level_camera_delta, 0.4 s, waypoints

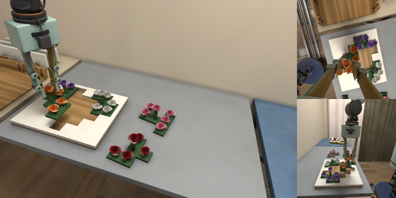R -329 433 615, 0 100 0, 62 0 78, 39. Base. Camera 589, 5 59 80, 100 -8 0

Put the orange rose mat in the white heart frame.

R500523500500500500495
